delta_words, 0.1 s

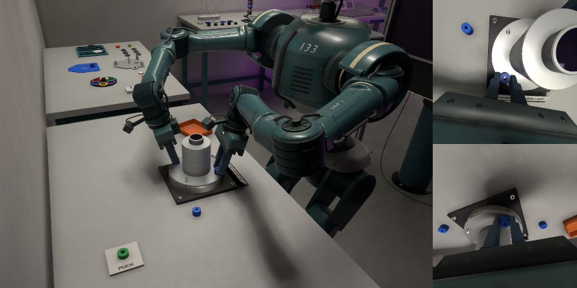R -109 536 820, 27 96 7, -28 1 96, 21. L 21 535 775, -27 96 -7, -28 0 96, 21. Base. Camera 593, 1 51 86, 100 -2 0

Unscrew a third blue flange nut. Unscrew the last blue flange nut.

R left 1 near 1 ccw 11 close 6 L down 1 away 1 ccw 11 close 6 B500500500
